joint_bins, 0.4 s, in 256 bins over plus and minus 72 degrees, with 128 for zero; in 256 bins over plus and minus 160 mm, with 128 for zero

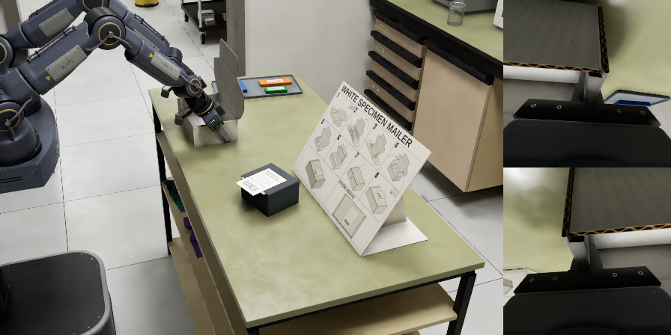R joints -20 68 -19 71 -27 16 35, 691 -87 845, 53 1 -85, -2 100 0, 10. L joints -19 67 -25 75 -10 14 19, 683 133 843, 51 1 -86, -1 100 1, 9. Torso joints 548. Base. Camera 286 -1653 1740, 25 81 -53, 95 -30 0

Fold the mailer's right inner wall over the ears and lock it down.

128 129 128 127 128 128 128 19 128 128 128 127 128 128 128 0 128 128 128 128
